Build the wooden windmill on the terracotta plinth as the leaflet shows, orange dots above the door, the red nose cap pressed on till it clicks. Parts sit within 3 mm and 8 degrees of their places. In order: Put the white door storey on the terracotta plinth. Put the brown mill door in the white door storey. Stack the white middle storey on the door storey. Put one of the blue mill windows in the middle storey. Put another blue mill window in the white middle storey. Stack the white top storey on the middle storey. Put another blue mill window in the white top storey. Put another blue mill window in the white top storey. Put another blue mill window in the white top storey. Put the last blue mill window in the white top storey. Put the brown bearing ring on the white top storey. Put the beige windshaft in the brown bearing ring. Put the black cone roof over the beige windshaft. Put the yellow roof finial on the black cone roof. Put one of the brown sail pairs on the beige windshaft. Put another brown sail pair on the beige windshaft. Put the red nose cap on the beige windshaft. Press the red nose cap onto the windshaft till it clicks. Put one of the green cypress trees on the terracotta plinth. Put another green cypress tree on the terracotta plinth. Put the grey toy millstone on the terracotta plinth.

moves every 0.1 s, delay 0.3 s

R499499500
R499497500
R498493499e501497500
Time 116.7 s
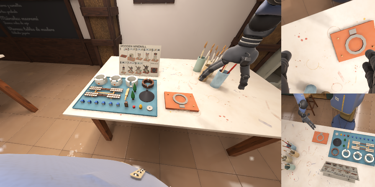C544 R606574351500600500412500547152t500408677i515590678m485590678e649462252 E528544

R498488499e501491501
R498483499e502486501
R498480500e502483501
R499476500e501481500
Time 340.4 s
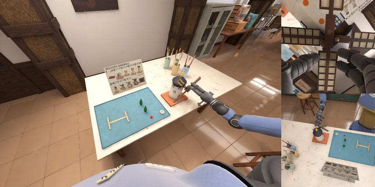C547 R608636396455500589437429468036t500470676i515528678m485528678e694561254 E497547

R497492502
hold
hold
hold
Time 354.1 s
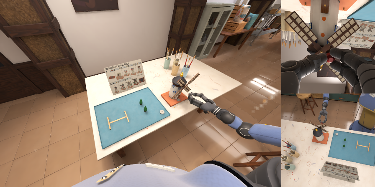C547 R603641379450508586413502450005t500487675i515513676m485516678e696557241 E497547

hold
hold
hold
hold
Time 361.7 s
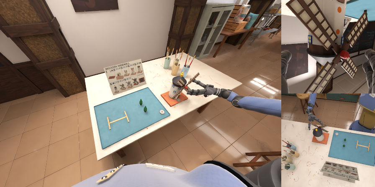C547 R609640404409505540460499408152t500408677i515590679m485590678e690563273 E497547

R497497514499482500500
R495497514499481500500
R493499513499481499500
R490498513499482500500
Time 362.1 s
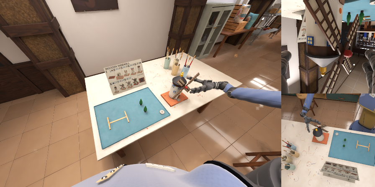C547 R610640409401507513487498401152t500408677i515590679m485590678e684567290 E497547

R486497511499482500500
R484498509499482500500
R484497507500485500500
R485498504500488500500
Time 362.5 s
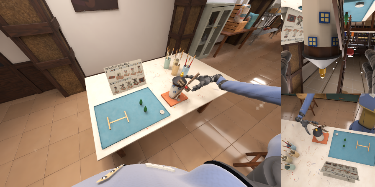C548 R609640414401507485515496401152t500408677i515590679m485590678e673578308 E497547

R490498501
hold
hold
hold
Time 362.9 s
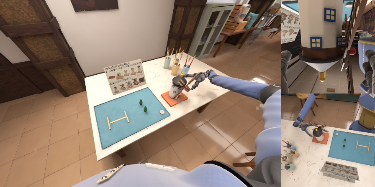C548 R604639417406507465534495406152t500408677i515590679m485590678e662584321 E497547

R493500497499499502500
R486502494498498504500
R480503491498499504500
R478502490499500503500
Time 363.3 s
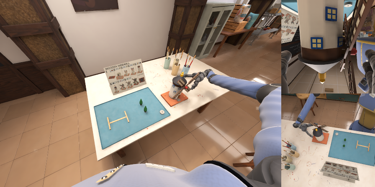C548 R603639417408507462538495408152t500408677i515590679m485590678e661584323 E497547

R481500490
R485499492
R492498496500500500500
hold
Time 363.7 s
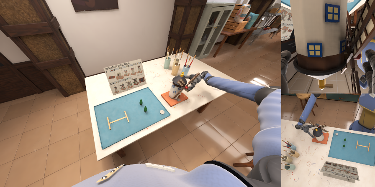C548 R595641414408501460539494408152t500408677i515590679m485590678e661587321 E497547

R499499499t500504500i500496499m500496499
Rt500505500i500495500m500495500
Rt500505500
Rt500504500i500496500m500496500
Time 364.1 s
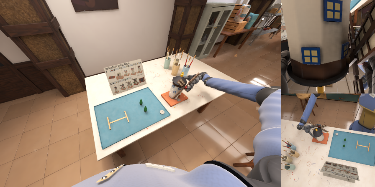C548 R592641413408501460540494408152t500408677i515590679m485590678e662587321 E497547

Rt500504500i500496500m500496500
Rt500499500m500496500
Rt500498500i500496499m500496499
Rt500500501i500501500m500501500
Rt500507502i500498501m500497501
Rt500514504i500493503m500492503
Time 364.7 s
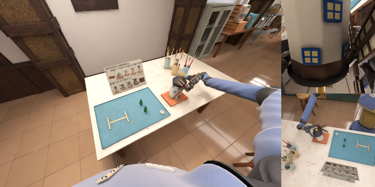C548 R592641413408501460540494408145t500414676i515582678m485582678e662587321 E497547

Rt500521504i500485503m500485503
Rt500521504i500484503m500484503
Rm500484503
Rt500520503
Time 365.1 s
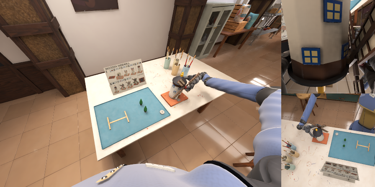C548 R592641413408501460539494408143t500416677i515581679m485581679e662587321 E497547

hold
hold
Ri500485503
hold
hold
hold
hold
hold
hold
hold
hold
hold
hold
hold
Ri500486503
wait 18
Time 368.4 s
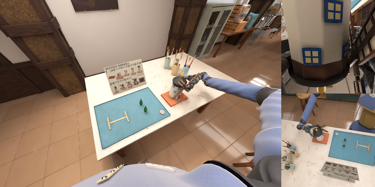C548 R592641413408501460539495408139t500418677i515579679m485579679e662587321 E497547

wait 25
Rt500520504
hold
hold
hold
hold
hold
hold
hold
hold
hold
hold
hold
hold
hold
hold
hold
hold
hold
hold
hold
Ri500486502
hold
R498498499
Rt500519504i500487503m500486503
R498498499500501500500t500509502i500494501m500493501
Rt500499500i500500501m500500501
Rt500498500i500501500m500501500
Rt500497500i500502500m500502500
Rt500497500i500503500m500503500
Rt500497500i500504500m500504500
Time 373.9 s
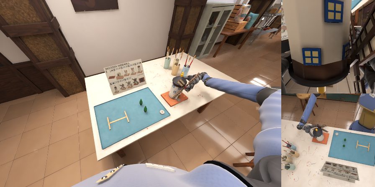C548 R592641413408500461539495408141t500417677i515581678m485580678e662587320 E497547

Rm500503501
Rt500498500
Rt500499500m500501500
Ri500501500
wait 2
R508498503
R518498507
R523496508500501500500
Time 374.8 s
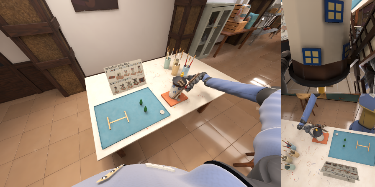C548 R592641413408500461539495408152t500411677i515587678m485586679e662587320 E497547

R524493506499503499500t500504500i500496500m500497500
R522485502497506498500t500512500i500489500m500489500
R519478497495510498500i500489500
R514473493495513498500t500510499i500490499m500490499
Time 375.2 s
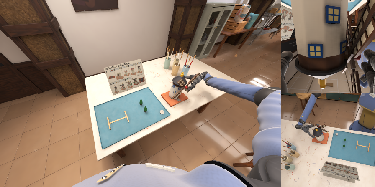C548 R598641416408500462538494408152t500411677i515587678m485587679e661589321 E497547

R510471491495514497500t500506499i500490499m500490499
R505470492495513496500t500505500i500489500m500490500
R500470493495513496500t500505500i500488500m500489500
R495472494496512496500t500507500i500488500m500488500
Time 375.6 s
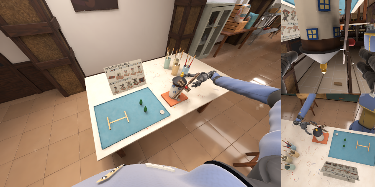C548 R607633416403501475525488404129t500423677i515575679m485575679e670582312 E497547

R493475494497510497500t500508500i500488500m500489500
R492477495497508497500t500508500i500488500m500489500e513478479
R489477495498508496500t500508500i500488500m500488500e511479477
R484476494498508494500t500509500i500488500m500488500e511479476
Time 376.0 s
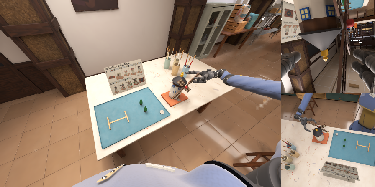C547 R608622414400505493506480402109t500430677i515562678m485562678e680566299 E497547

R481476495498508494500t500509500i500488500m500488500e509484478
R476476494498508493500t500510500i500488500m500488500e507487480
R468476493498507491500t500509500i500488500m500488500e507489482
R462477491497507489500t500511500i500495500m500495500e505487485
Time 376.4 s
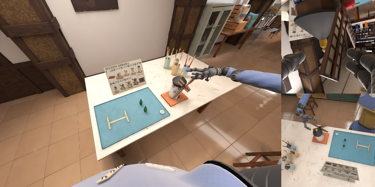C547 R603612412401510505492476403086t500440677i515548678m485549678e686555288 E497547

R459482490497507488500t500512500i500495500m500494500
R457487488496506488500t500512500
R457493485494505488500t500507500i500499500m500499500
R457497484494505488500t500504499i500495499m500495499
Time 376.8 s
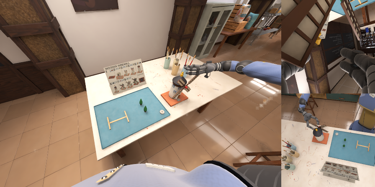C547 R590603410404522516478474406062t500451677i515535678m485536678e689549279 E497547

R458502482494505488500t500503500i500499500m500499500
R459506481493505488500t500504499i500497499m500496499e497489511
R460510480493506488500t500510498i500494499m500493499e495488514
R461513480493506488500t500501500i500501500m500499500e492489519
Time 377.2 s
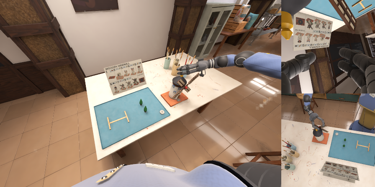C547 R572601405411540522465472411049t500462677i515533678m485533678e689546278 E497547

R463516480493507488500t500500501i500503501m500503501e492489521
R464518480494508489500m500505501
R465520480494509489500
R467523480495509489500
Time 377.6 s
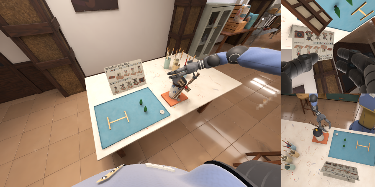C547 R555606397422557525452470417037t500469675i515528677m485528677e687541285 E497547

R468525480495510489500
R470526481496511490500e477487538
R471528481496511490500e472488543
R472529481497511490500e468491546
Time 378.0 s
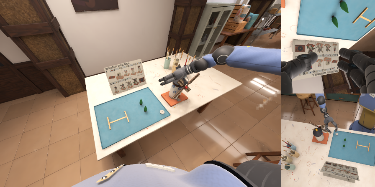C547 R541616389436571528437472427044t500466677i515532678m485532678e681537297 E497547

R472530482497512490500e463492550
R474531482498512490500e456492553
R475533482498512490500e451504555
R476533483498512491500e451520552
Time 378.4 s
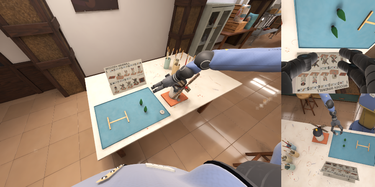C547 R529629381452581533422478441044t500466677i515532678m485533678e670532316 E497547

R478531485499511492500e447520549
R480530486500510492500
R481531486500510492500
R482531487500510493500
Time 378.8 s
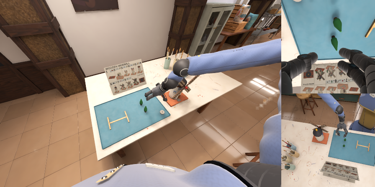C547 R521643375468587537412487455044t500466677i515532678m485533678e649534340 E497547

R487526490500507495500
R493519493500504496500
R498509497e486504507
R499502498
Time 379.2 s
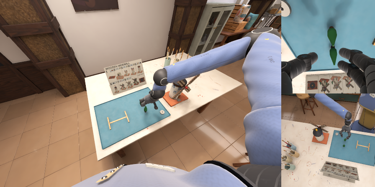C548 R512658368485590541404497471044t500466677i515533678m485533678e622538359 E497547

hold
hold
R499510499
R499521499
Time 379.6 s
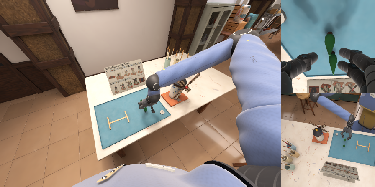C548 R511664367489591541403500474044t500466677i515533678m485533678e614540364 E497547

R499530499
R498533499500501501500e505530498
R499528499e505524497
R499518499
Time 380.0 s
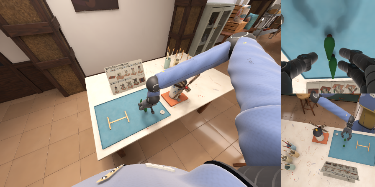C547 R511669367489591541403500474044t500466677i515533678m485533678e614544364 E497547

R499508498
R499500499
hold
Rt500505500i500495500m500495500
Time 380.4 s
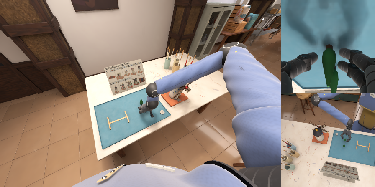C548 R511680367489591541403500475044t500466677i515533678m485533678e613554364 E497547

hold
Rt500505500i500495500m500494500
Rt500505500i500495500m500494500
Rt500505500i500495500m500495500
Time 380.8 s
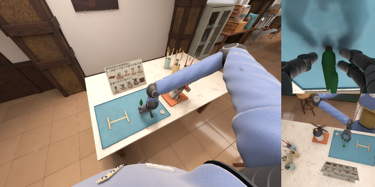C548 R511681367489591541403499475043t500467677i515532678m485532678e614554364 E497547

Rt500505500i500495500m500494500
Rt500505500i500495500m500494500
Rt500505500i500495500m500494500
Rt500500499i500495500m500499500
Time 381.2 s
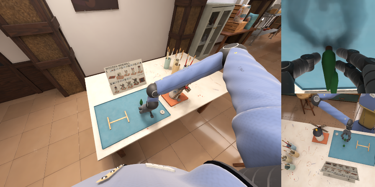C548 R511681367489591541403499475029t500474677i515526678m485525678e614554364 E497547

Rt500499499i500494499m500500499
Rt500506498i500497499m500495498
Rt500511497i500496498m500492497
Rt500512497m500492498
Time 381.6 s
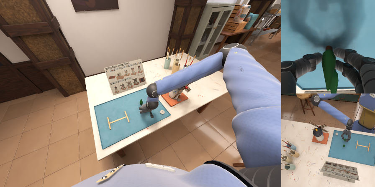C548 R511681367489591541403499475023t500476677i515521679m485522679e614554364 E497547

Rt500510497i500495498
Ri500494498
Rt500508497m500491497
hold
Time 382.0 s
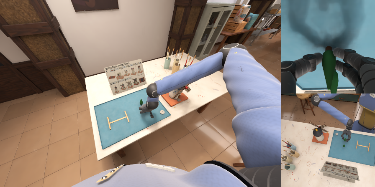C548 R511681367489591541403499475021t500478676i515520678m485521678e614554364 E497547

R499497499
R499485500
R500472501500502500500
R503466505499508500500t500509497e497470501
R507469510499514499500i500493498m500490497
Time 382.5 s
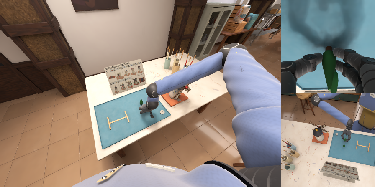C548 R511681367489591541403499475020t500478676i515520678m485521678e614554364 E497547

R509474514499518499500t500511497
R510481515499519499500t500512496i500492497m500489496e488477503
R510485516499519499500e480468504
R511487516500520499500i500492497e481466503
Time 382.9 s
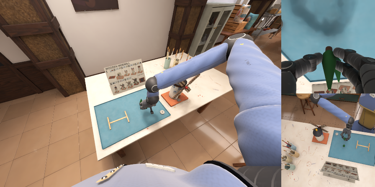C547 R513669370493591541401499486020t500478676i515520678m485521678e612543365 E497547

R512488516500520499500e488477501
R514490517499519500500e492478498
R516491519499519500500e489474498
R517492521499519499500e495482498
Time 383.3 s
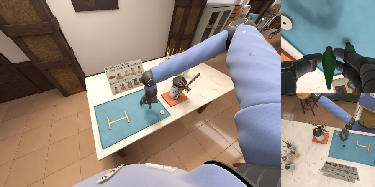C548 R518662377505591540401499514020t500478677i515519678m485521678e604530366 E497547

R519494522499519499500e502495498
R522496522499519499500e506501498
R524498522500519499500e506501498
R524500521500519499500e497494499
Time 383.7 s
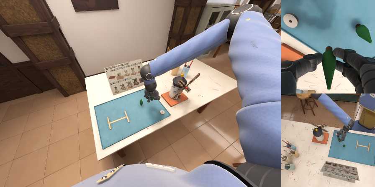C548 R526659386516592536409500542020t500478677i515519678m485521678e601520365 E497547

R523500520500519498500e492488500
R521500519501519499500e495494500
R520503517501518499500e501505501
R520505515501518499500e502511502
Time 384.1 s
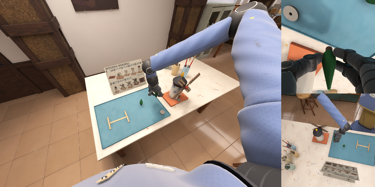C548 R536659395527592528425501567020t500478677i515519678m485521678e602518364 E497547

R519506514501519500500e503512502
R518506513501519500500
R517506513501519499500
R517508512501519499500
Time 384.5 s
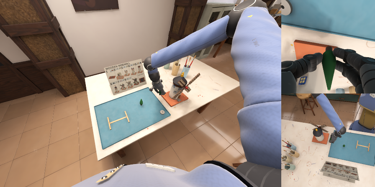C548 R546660403535592520447501585020t500478677i515519678m485521678e601518365 E497547

R518511511501518499500
R518513511501517499500
R518515508501514498500e498517504
R515514505501510499500e498514503
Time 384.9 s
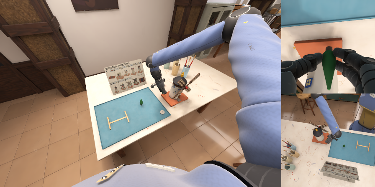C548 R554664409540591510474501597020t500478677i515519678m485521678e602523366 E497547

R508508502
R502501500500501500500
hold
hold
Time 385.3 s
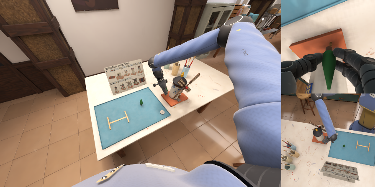C548 R562671413542591502495500600020t500478677i515519678m485521678e602530367 E497547

hold
R500501500501500501500
R500503500501500503500
R500503500501500504500
